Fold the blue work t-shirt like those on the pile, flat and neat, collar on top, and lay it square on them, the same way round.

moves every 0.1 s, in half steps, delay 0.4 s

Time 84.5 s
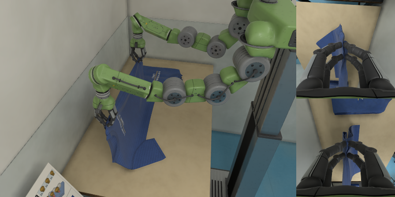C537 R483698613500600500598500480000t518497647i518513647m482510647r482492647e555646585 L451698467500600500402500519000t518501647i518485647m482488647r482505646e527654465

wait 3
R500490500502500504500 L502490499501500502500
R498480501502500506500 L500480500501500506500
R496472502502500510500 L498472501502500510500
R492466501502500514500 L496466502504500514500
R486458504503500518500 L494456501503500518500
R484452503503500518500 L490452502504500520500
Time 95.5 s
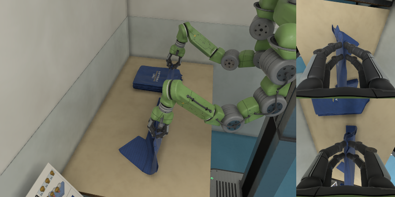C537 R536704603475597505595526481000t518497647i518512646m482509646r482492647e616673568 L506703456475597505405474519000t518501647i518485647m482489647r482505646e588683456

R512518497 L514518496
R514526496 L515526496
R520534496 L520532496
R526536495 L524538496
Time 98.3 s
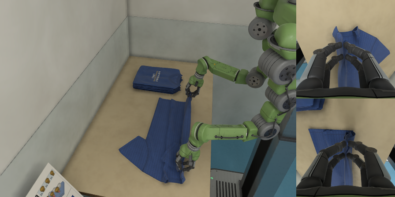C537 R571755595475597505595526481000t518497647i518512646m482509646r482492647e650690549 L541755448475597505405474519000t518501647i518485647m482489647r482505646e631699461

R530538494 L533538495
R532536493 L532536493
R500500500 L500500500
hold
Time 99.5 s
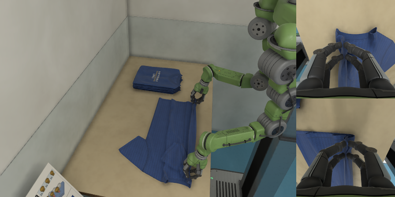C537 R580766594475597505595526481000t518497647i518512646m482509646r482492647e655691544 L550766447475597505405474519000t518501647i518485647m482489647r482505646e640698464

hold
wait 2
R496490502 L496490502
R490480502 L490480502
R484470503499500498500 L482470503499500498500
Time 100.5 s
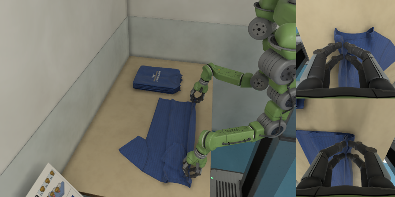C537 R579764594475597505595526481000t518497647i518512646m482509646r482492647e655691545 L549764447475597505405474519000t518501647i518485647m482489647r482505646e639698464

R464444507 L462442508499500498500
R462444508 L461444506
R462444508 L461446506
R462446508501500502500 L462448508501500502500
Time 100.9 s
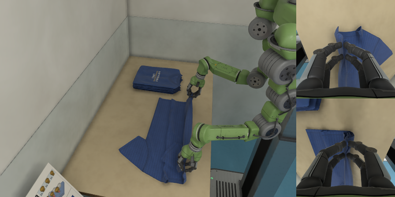C537 R572753596476597505595524480000t518497647i518512646m482509646r482492647e651690548 L542753448476597505405476519000t518501647i518485647m482489647r482505646e633699461

R462448508502500504500 L460446508502500504500
R460448508500500504500 L459446507502500506500
R460448508501500506500 L459448507502500506500
R460448508501500506500 L459448507501500506500
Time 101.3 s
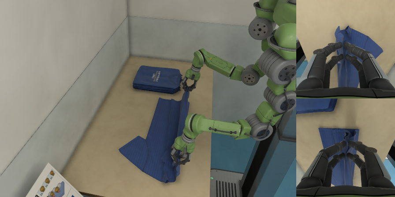C537 R563741597476597505595524480000t518497647i518512646m482509646r482492647e644689553 L533741450477597505405476519000t518501647i518485647m482489647r482505646e623698459

R458448509501500506500 L458448509501500506500
R458448509 L458448509501500506500
R457448507502500506500 L457448507502500506500
R457448507502500506500 L457450507502500506500
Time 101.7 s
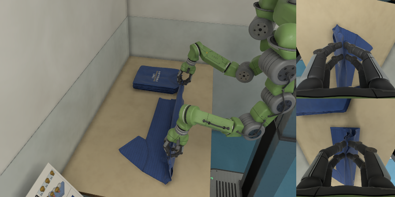C537 R554730599473596506594528481000t518497647i518512646m482509646r482492647e637687558 L524730452473596506406472519000t518501647i518485647m482489647r482505646e613697458

R457448507501500506500 L457450507501500506500
R458450509501500506500 L457448507501500506500
R458448509501500506500 L457448507502500506500
R458448509501500506500 L459448507501500506500
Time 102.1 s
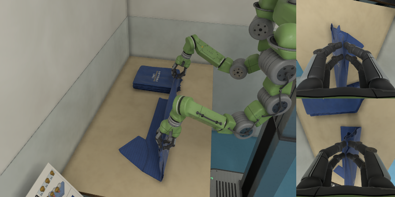C537 R544719601469595507593532481000t518497647i518512646m482509646r482492647e629684562 L514719454469595507407468518000t518501647i518485647m482489647r482505646e603694457

R457448507501500506500 L460448508501500506500
R460446508501500508500 L460446508501500508500
R462444508502500510500 L462446508502500510500
R462442508502500510500 L462444508502500510500
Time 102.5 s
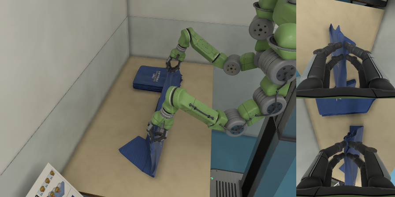C537 R533706604465593507591536481000t518497647i518512646m482509646r482492647e618679567 L503707456465593507409464518000t518501647i518485647m482489647r482505646e591688456

R462442508503500512500 L462440508502500510500
R464440507503500512500 L463438505503500512500
R464440507502500510500 L463438505503500512500
R464438507503500512500 L464438507503500512500
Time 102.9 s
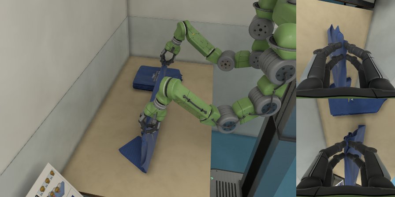C537 R524696605460591508589541482000t518497647i518512646m482509646r482492647e612675570 L494697458460591508411459518000t518501647i518485647m482489647r482505646e584684456

R464438507503500512500 L464440507503500512500
R464440507501500513500 L464440507500500511500
R464440507501500513500 L464440507500500511500
R463442509502500510500 L462442508503500512500
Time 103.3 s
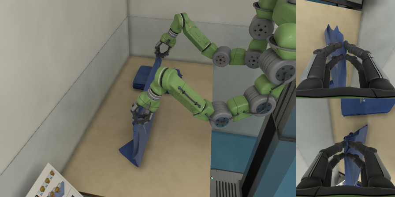C537 R515683607453588510586548482000t518496647i518512646m482509646r482492647e605670573 L485683460453588510414452517000t518501647i518485647m482489647r482505646e575678456

R462444508502500510500 L462446508503500512500
R460450508503500512500 L461448506503500512500
R460452508503500512500 L459452507503500512500
R457456507503500512500 L457456507503500512500
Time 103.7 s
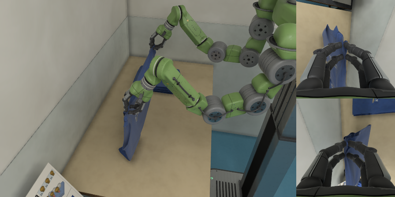C537 R505669609445583511581556483000t518496647i518512646m482509646r482492647e596662576 L475669462445583511419444516000t518501647i518485647m482489647r482505646e566670457

R457460507501500513500 L458460509501500513500
R456466508501500513500 L456466508501500513500
R452470510503500512500 L452470510503500512500
R450474510503500512500 L449474509503500512500
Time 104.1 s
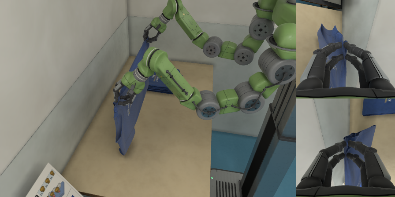C537 R495659611439578513577562485000t518496647i518512646m482509646r482492647e589657579 L465659464439578513423438515000t518501647i518485647m482489647r482505646e559663457

R448476511503500512500 L447476509502500510500
R444478511503500512500 L446478510502500510500
R441480510502500510500 L441480510503498512500
R440482513502500510500 L439482511501498513500
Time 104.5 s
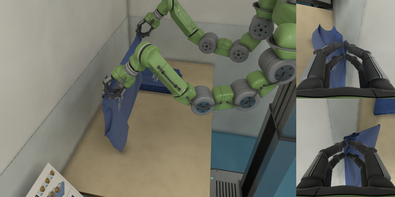C537 R485653613434574513573567485000t518496647i518512646m482509646r482492647e584653580 L455653466434574514428433515000t518501647i518485647m482489647r482505647e554659458

R440484513503500512500 L439484511501500513500
R446488510500500511500 L446488510502500510500
R454490509502500510500 L454490509501500508500
R467492505 L467494505501500508500
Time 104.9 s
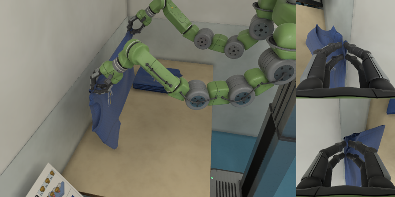C537 R470648616429569514567573487000t518496647i518512646m482509646r482492647e576646582 L440648469428568515433427513000t518501647i518486647m482489647r482505647e547651459

R480496504501500506500 L479496502
R492496501 L491498499
L502496499
hold
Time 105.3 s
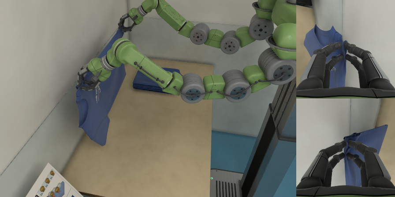C537 R458646618425564515563577488000t518496647i518512646m482509646r482492647e571640583 L428646472425564516437423513000t518501647i518486647m482489646r482505647e543645460

hold
L504498498501500502500
hold
hold
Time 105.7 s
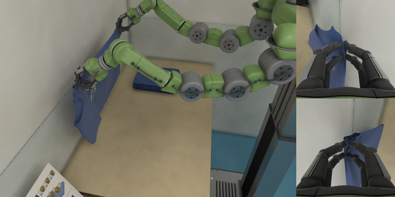C537 R457646619424563515562578488000t518496647i518512646m482509646r482492647e570639584 L427646472424563516438423512000t518501647i518486647m482489646r482505647e543643460

B503500500
R504498500 B511500500
B522500500
B530500500
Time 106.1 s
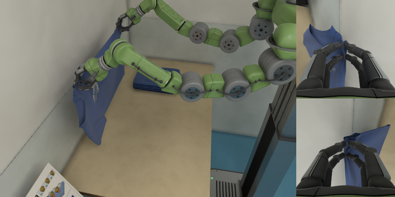C537 R457646619424563515562578488000t518496647i518512646m482509646r482492647e570640584 L427646472424563516438422512000t518501647i518486647m482489646r482505647e543644460

B533500500
B531500501
B525500501
B514500500
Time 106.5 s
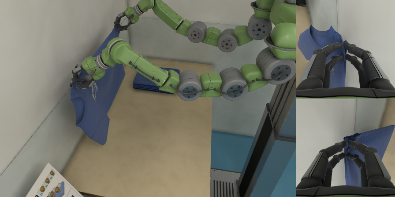C537 R450645620423563515561578488000t518496647i518512646m482509646r482492647e562639585 L420645473424562516439422512000t518501647i518486647m482489646r482505647e535643462

hold
hold
hold
hold
